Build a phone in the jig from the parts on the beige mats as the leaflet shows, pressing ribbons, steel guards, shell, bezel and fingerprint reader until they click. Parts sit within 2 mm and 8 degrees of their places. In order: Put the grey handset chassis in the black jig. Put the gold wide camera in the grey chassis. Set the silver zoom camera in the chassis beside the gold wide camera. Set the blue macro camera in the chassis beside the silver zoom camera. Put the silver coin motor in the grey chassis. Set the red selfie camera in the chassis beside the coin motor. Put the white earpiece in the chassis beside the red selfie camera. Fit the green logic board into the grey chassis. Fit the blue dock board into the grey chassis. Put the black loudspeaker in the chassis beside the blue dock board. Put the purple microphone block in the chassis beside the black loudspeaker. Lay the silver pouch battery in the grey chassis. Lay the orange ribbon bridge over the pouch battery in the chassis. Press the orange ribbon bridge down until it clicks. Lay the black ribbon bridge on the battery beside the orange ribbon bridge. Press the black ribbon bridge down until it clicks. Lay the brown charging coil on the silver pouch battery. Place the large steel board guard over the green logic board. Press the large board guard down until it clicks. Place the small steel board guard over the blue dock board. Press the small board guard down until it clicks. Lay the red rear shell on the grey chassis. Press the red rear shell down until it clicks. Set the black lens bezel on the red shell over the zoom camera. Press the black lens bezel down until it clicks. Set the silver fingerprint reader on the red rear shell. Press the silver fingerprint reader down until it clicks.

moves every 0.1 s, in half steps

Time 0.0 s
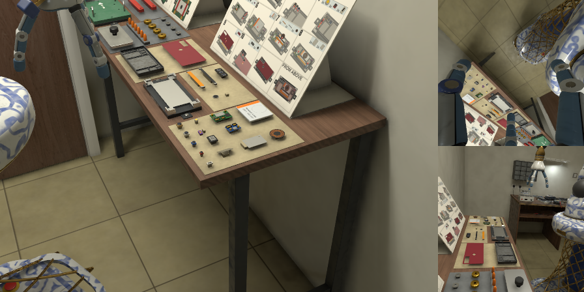C536 R437588438500600500424500565142t500418647i571541647m429541647e359503431

hold
B503500495
B510500483
B520501466
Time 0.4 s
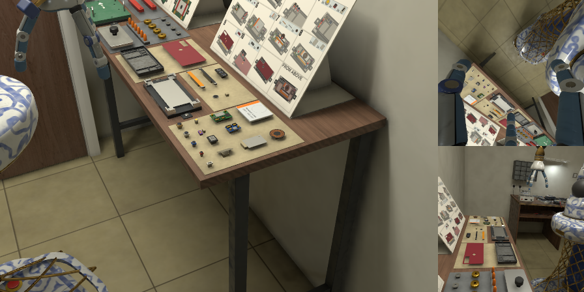C536 R438588437500600500426500568142t500418647i571541647m429541647e360503432

B529501451
B535501439
B539500432
B541500429
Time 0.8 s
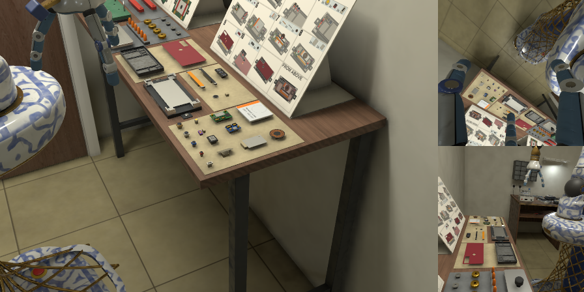C536 R446588434500600500440500580142t500418647i571541647m429541647e367503442

B540500431
B535500439
B529500451
B520500466
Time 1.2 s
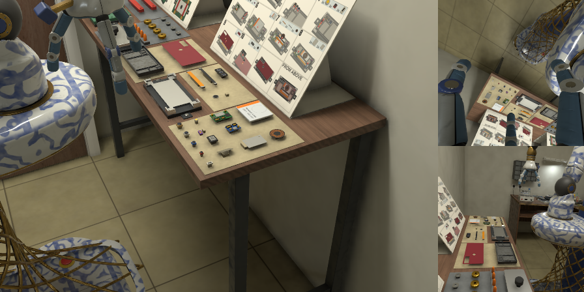C536 R453588430500600500454499589142t500418647i571541647m429541647e377503452

B510501482
hold
hold
hold
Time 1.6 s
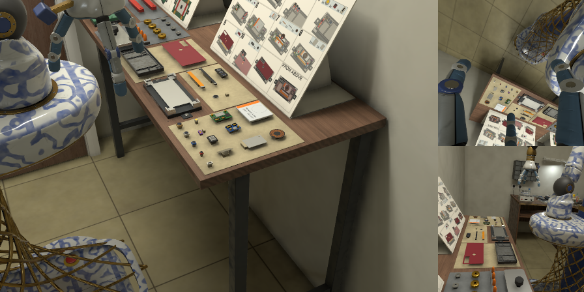C536 R453588429500600500455500589142t500418647i571541647m429541647e378503453

hold
hold
hold
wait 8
R500504511500502500500t500501500i499500500m501500500
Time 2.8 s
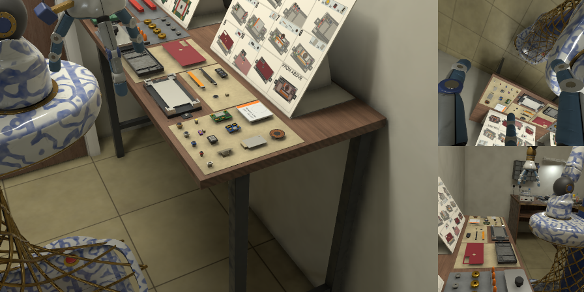C536 R453588430500600500455500590142t500418647i571541647m429541647e378503453

R499508523500506500500t500505500i496498500m504498500
R496512540500508500500
R495516554500510500500t500504500i496498500m504498500
R494522571500510500500t500503500i497498500m503498500
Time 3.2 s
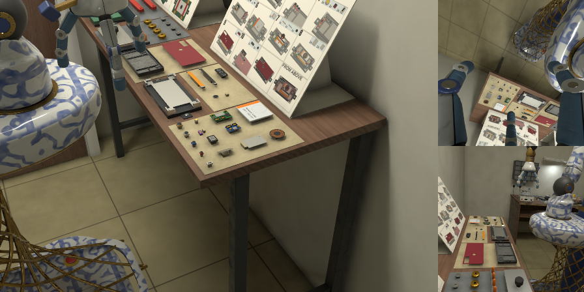C536 R452591439500600500461500592136t500424647i566538647m434538647e377504454

R492528586500510500500t500503500i497498500m503498500
R492532596502510501500t500503500i497498500m503498500
R491532603503510499500t500499500i500499500m500499500
R491534605503510499500t500503501i495497501m505497501
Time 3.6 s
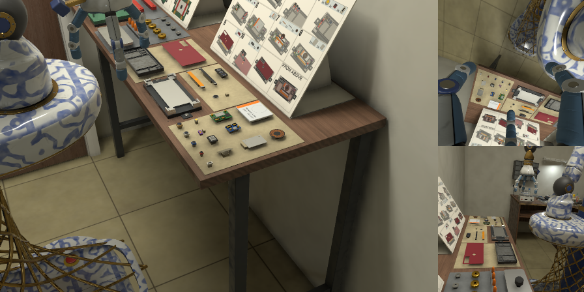C536 R450598459500600499468501595130t500426647i563536647m437536647e375504455

R491534605503510499500t500501500i500500499m500500499
R491534605502508501500t500502500i498499500m502499500
R493534605502508501500t500505500i494497501m506497501
R492534607503510499500t500500499i501501500m499501500
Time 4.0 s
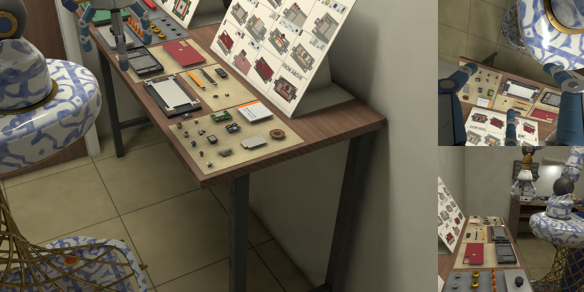C536 R448605481500600499475501597120t500431647i559534648m441534648e381502459

R490534606504510500500
R490534606504510500500
R493534605504510502500t500499500i502501499m498501499
R492534607502510501500
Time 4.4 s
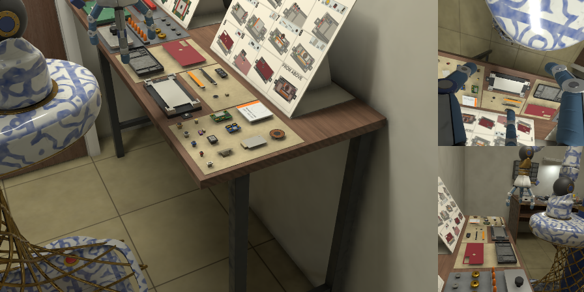C536 R447612503500600499482501598127t500428646i562536647m438536647e391500467

R492532607503510499500
R490532606504510500500
R492534607504510500500
R492534607502510501500
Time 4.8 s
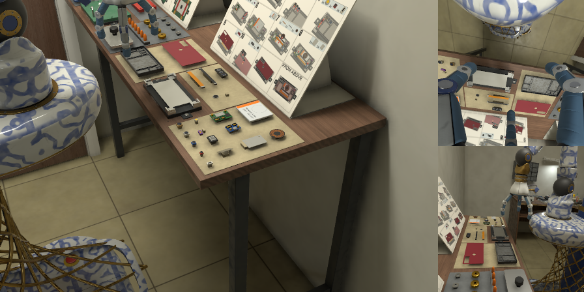C536 R445620524500600499490501599128t500428647i562536647m438536647e402500481

R492534607502510501500
R492536607504510500500
R491540605504510500500
R492544596503510499500
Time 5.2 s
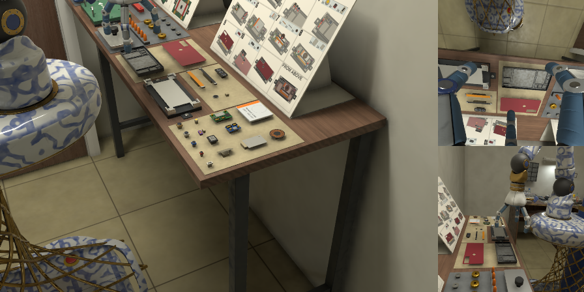C536 R443627546500600499497501600128t500428647i562536647m438536647e412505497

R495550585502510501500
R497554559502510501500
R500554537503508499500
R499542517503508499500
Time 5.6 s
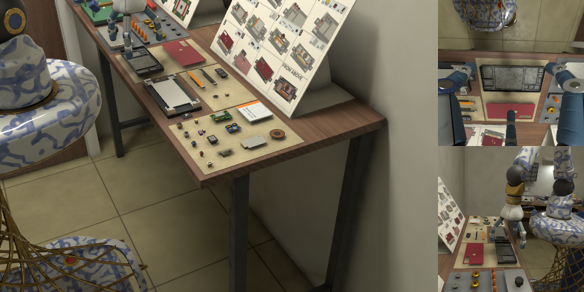C536 R442638557500600499504501600128t500428647i562536647m438536647e417512511

R500530504
R502516501501504498500
hold
R500500500500500500500
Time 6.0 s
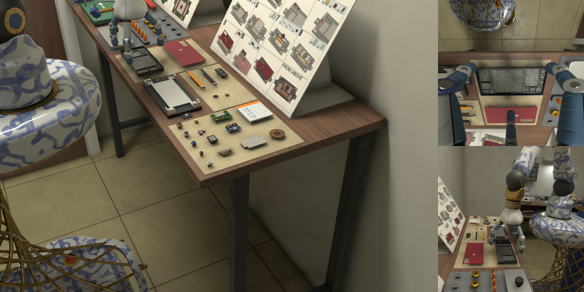C536 R442641558500600500507500600128t500428647i562536647m438536647e418514514

hold
hold
hold
R500504500
R498510499
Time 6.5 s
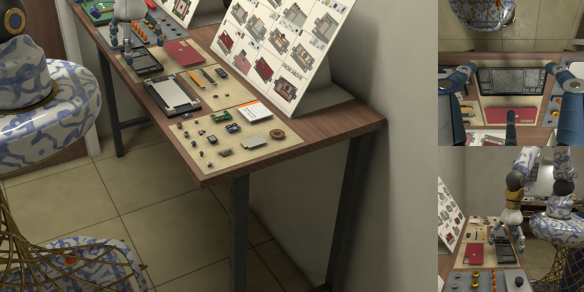C536 R442642557500600500506500600128t500428647i562536647m438536647e418514515

R497520501
R497524501
R500524500500498500500
R500522500
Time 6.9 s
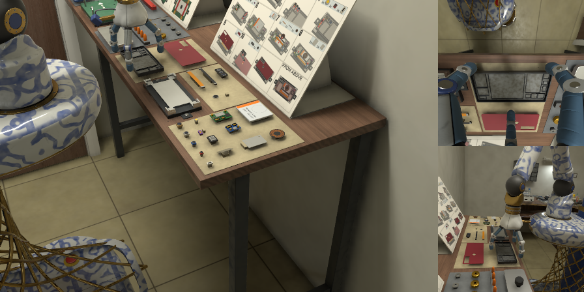C536 R442647558500600500506500600128t500428647i562536647m438536647e420516517

R500520500
R500516500
R500510500
R500506500
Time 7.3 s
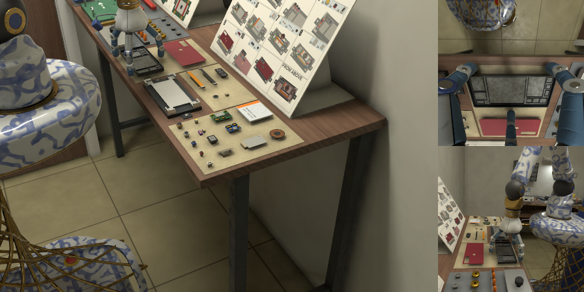C536 R442650558500600500506500600128t500428647i562536647m438536647e421518520

hold
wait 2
Rt500507500i495497500m505497500
Rt500512500i490494500m510494500
Rt500512500i489494500m511494500
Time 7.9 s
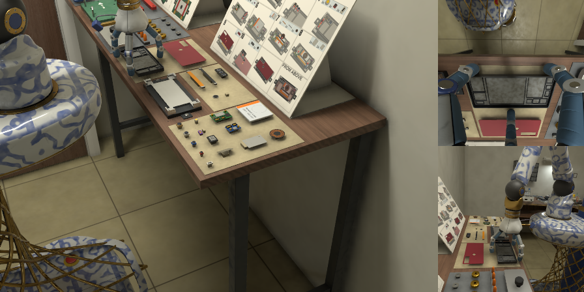C536 R442650558500600500506500600116t500435647i558533647m442533647e421519520

Ri489494500m511494500
Rt500504500i489494500m511494500
Rt500503500i496497500m501500500
Rt500506500i501501500m499500500
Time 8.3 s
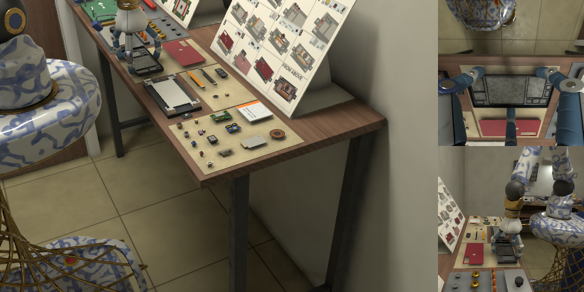C536 R442650558500600500506500600099t500442647i548527646m450529646e421519520

Rt500509500
Rt500498500i498500500m502499500
Rt500499500i492496500m508495500
Rt500502500i487493499m514492500
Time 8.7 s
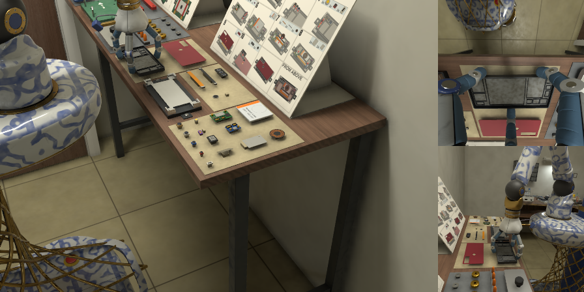C536 R442650558500600500506500600098t500444647i548527646m449530646e421519520

Rt500507500i486493499m514492500
Rt500507500i489497500
Rt500509500i490499500m516491500
Rt500507500i489497499m516492500
hold
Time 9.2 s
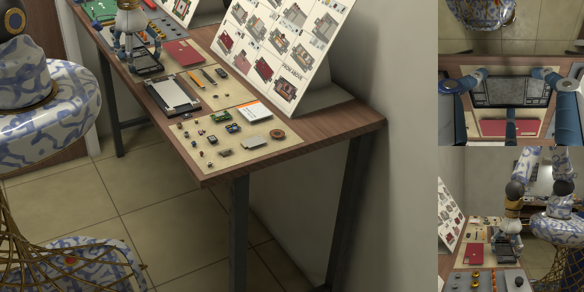C536 R442650558500600500506500600090t500448647i543521646m449529646e421519520

hold
R500492500i490500499
R502484496
R507478483
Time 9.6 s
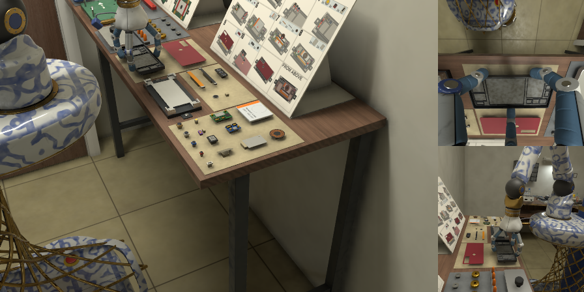C536 R442648557500600500505500600089t500448647i543520646m449529646e421518519

R514478471
R525482456i489501499m515490499
R530486443
R538492429
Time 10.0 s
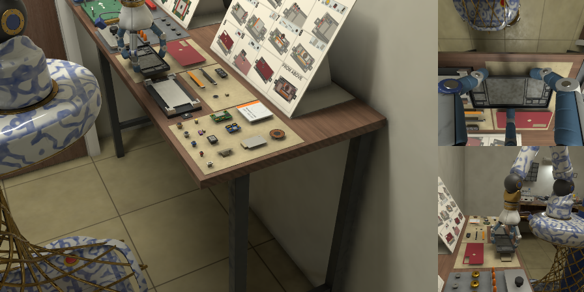C536 R447645547500600500505500600089t500448647i542520646m448529646e422514512

R543496418
R548498412
R550498408
R549500410i490502499m517492499
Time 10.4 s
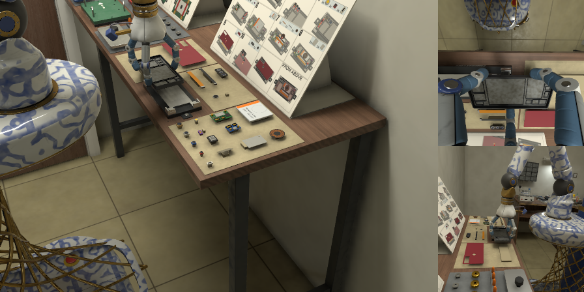C536 R457644529500600500505500600089t500448647i542520646m448529646e427511502

R544500416i491498499
R537502429
R530502443
R521504461498502499500e509502495
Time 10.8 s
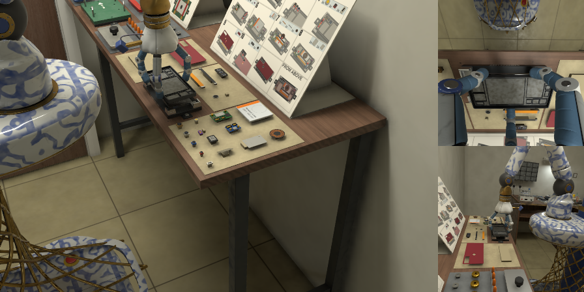C536 R464645515500600500506500600089t500448647i542519646m449529646e431511494

R513506475i490500499m515491499e506504502
R507506488
hold
hold
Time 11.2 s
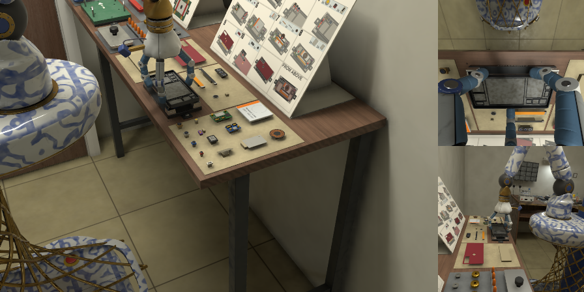C536 R466646512500600500506500600089t500448647i542519646m449529646e432511494

Ri489501499
hold
hold
R495500502
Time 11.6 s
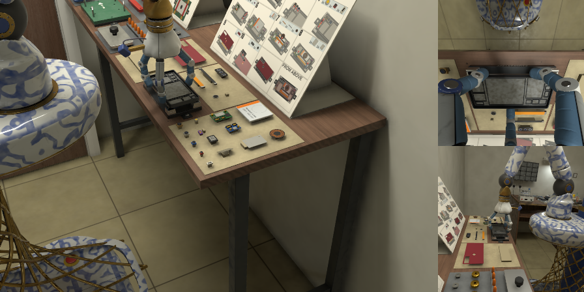C536 R466646512500600499506501600089t500448647i542520646m448529646e432511494

R492500503
R495502502498502499500
R497502501
hold
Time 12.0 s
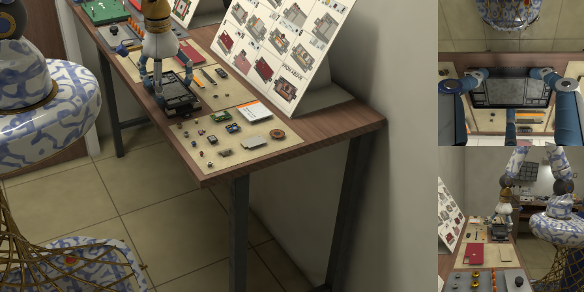C536 R465647513500600499507501600089t500448647i542520646m448529646e432511496

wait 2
R500500500
R500502500
R500506500
R500508500
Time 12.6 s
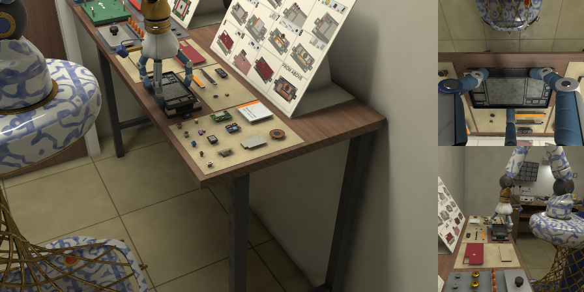C536 R464647513500600499507501600089t500448647i542520646m448529646e432512496

R500506500503500499500
R500504500i489502499m516490500
R500502500
hold
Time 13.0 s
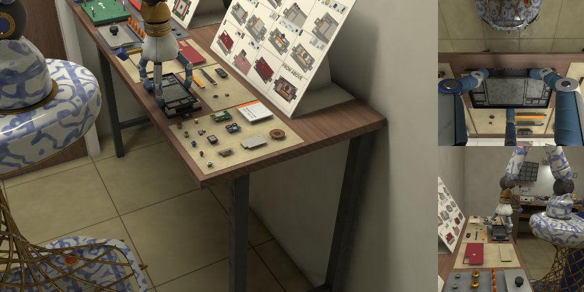C536 R464648513501600500507500600089t500448647i541520646m448528646e433512496

hold
Rt500504499i493500499m512493500
Rt500501500i497500500m504498500
Rt500499500i501500500m499500500
Rt500499500i501501500m499501500
Rt500498500i502502500m499501500
Rt500497500i502502500m498501500
Rt500494500i506506500m496503500
Ri510509500
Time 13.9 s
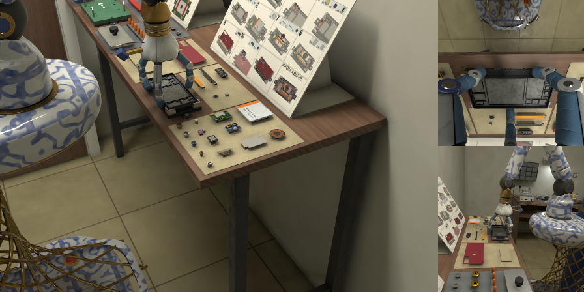C536 R465648513501600500507500600100t500443647i547523646m443531646e433512496

Ri507508500m500501500
Rm503500500
Rm504499500
Rm504498500
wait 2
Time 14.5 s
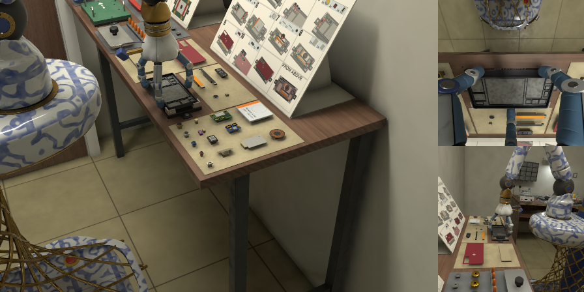C536 R465648513501600500507500600104t500441647i552530646m447531646e433512496

R500498500
R500494500
R501490498500498500500
R502488496t500501500i497498501m503498501
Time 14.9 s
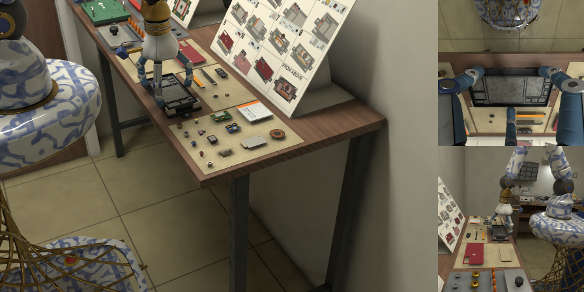C536 R465647513501600500507500600104t500441647i552530646m447530646e433512495

R504488491500498500500t500507500i492496501m508495501
R504488484498496499500t500510500i489494500m511494500
R507490479t500509500i490495500m510494500
R507492477500498500500t500506500i490494496m510494497
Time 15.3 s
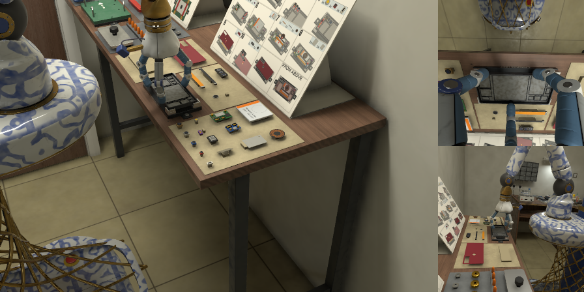C536 R466645510501600499504501600083t500450647i542524647m457525647e431510493

R508494475500498500500t500504500i490494491m510494492
R508494475500496500500t500507497i490494488m510494489
R508496475t500510492i490494490m511494489
R508496475500498500500t500511489i490494494m510494493
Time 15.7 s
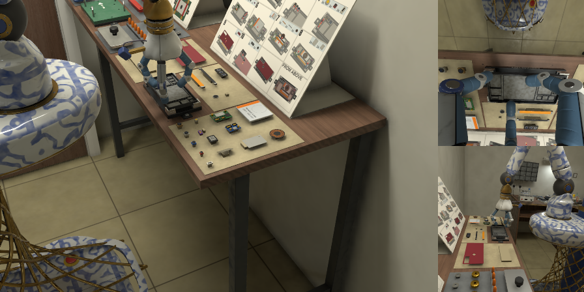C536 R467644505501600500503500600056t500459643i529517635m471517636e431510489

R508498475t500512489i490495497m510495497
R507498477500496500500t500510493i491495499m509495499
R507498477t500507497i490494500m511494500
R508498475t500505499i496497500m505497500
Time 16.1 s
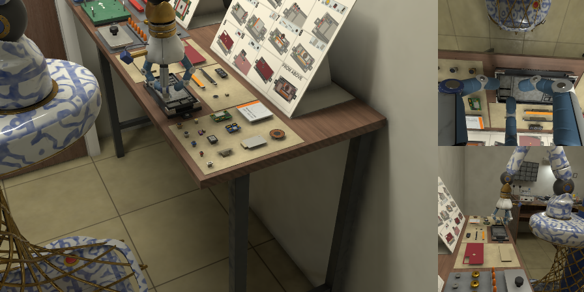C536 R469644500501600500501500600030t500472633i518510633m482510633e432509486

R508500475498498499500t500506500i495497500m505497500
R508500475498496499500t500508500
R508500475500496500500t500505500i499500499m501499499
R508500475t500502499i496498498m504497498
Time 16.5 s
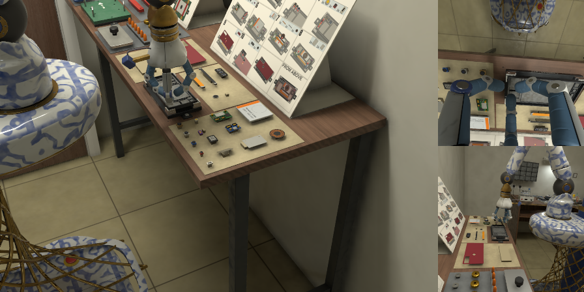C536 R471644495501600499498501600018t500480633i513508633m487508633e433509484

R508500475500498500500t500502500i499500500m501500500
R508500475t500505500
R508502475500496500500t500501500m499501500
R508502475t500502498i497498498m502498498
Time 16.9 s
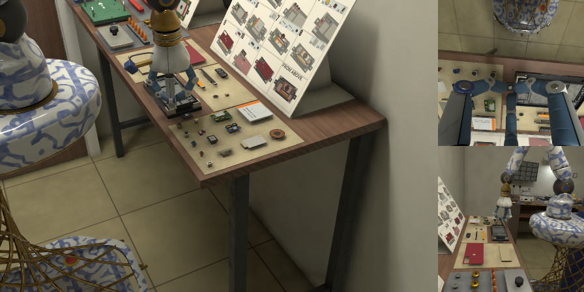C536 R472644490501600500497500600014t500483633i512507632m488507632e434510481

R508504475t500502500i501500500m499500500
R508504475497498501500
R507506477497496501500i502501501
R507508477500496500500
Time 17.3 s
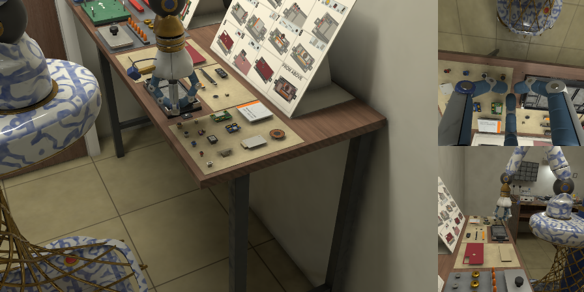C536 R474645484500600499494501600013t500485632i513507632m487507632e436510479

R507510479
R505510483500498500500
R505512489500496500500
R502512494
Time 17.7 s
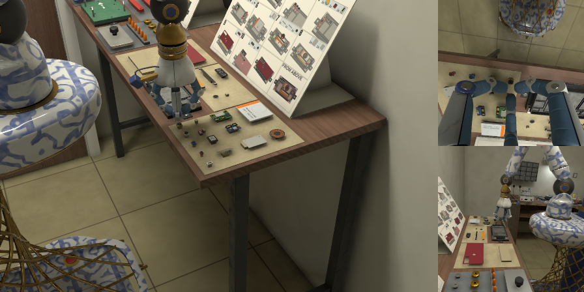C536 R475647481500600500492500600014t500485633i513507632m487507632e439512476

R501510498
R500506500498498499500
R500504500
hold
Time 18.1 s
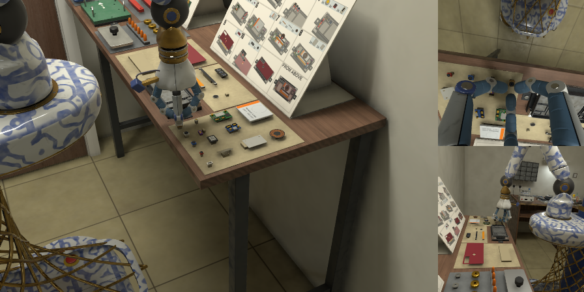C536 R475649481501600499491501600014t500485633i513507632m487507632e440513477

hold
hold
hold
R500504500500498500500
R500510500500496500500
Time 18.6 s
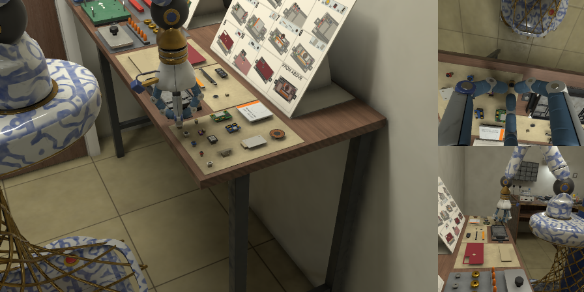C536 R475649481500600499490501600014t500485633i513507632m487507632e440513477

R500514500500494500500
R499514502500492500500
R499510502500492500500
R500508500500494500500
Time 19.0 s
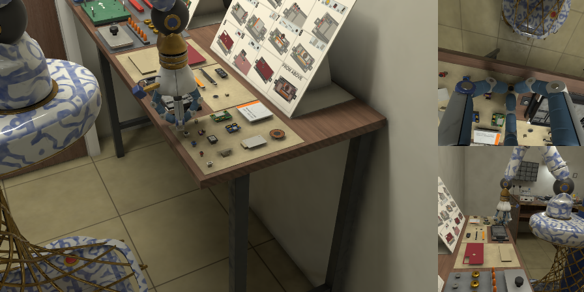C536 R475652481500600499485501599014t500485633i513507632m487507632e443515477

hold
hold
hold
Rt500505500i496498500m504498500
hold
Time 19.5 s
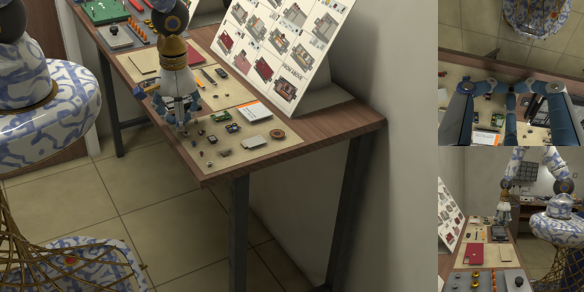C536 R475652481500600499484501599010t500488633i511507633m489506632e443515477

Rt500505500i496498500m504498500
Rt500505500i496497500m504498500
Rt500505500i496497500m504498500
Rt500501499i498499498m502499498
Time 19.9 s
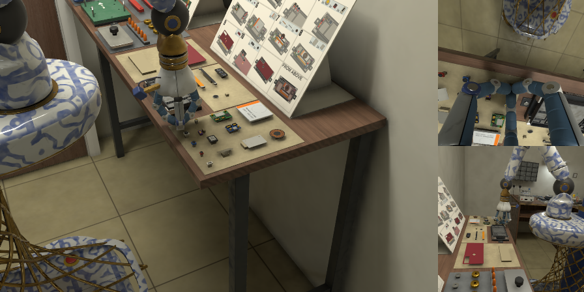C536 R475652481500600499484501599004t500492634i509505634m491505634e443515477

Rt500504496i494497494m507496494
Rt500506494i490495491m510494491
Rt500507494i489494491m511493491
hold
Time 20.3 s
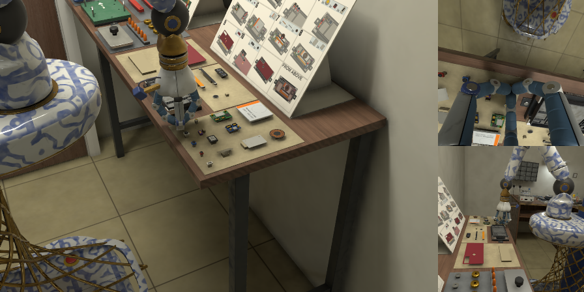C536 R475652481500600499484501599004t500491633i509505633m491505633e443515477

hold
R499492502
R498482504
R496476516500498500500
R494476530
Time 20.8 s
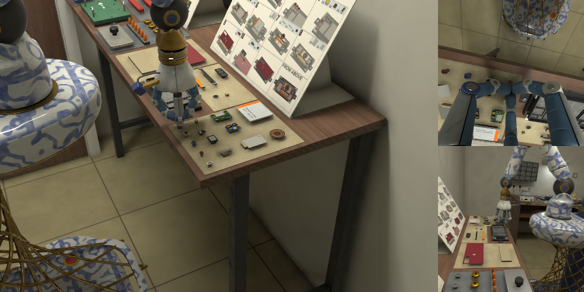C536 R475649482501600499484501599004t500491633i509505633m491505633e440513477

R492480549
R488486564
R487490581502498501500
R485494591
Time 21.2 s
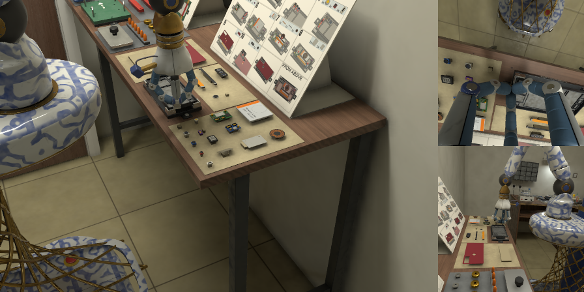C536 R473646495501600499483501599004t500491633i509505633m491505633e437511484

R482498599
R480500604500498500500i488495491m512494490
R483500603
R484500595502498501500
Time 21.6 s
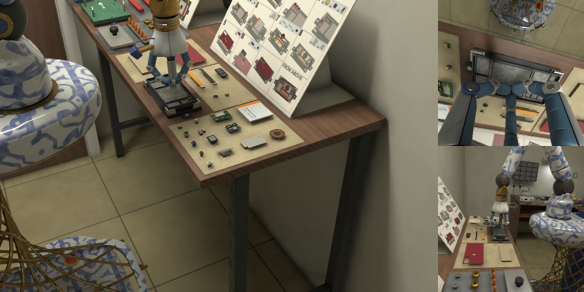C536 R469646516501600498482502598004t500491633i509505633m491505633e435513495

R486502581
R488502564502498501500
R492506544
R495508528
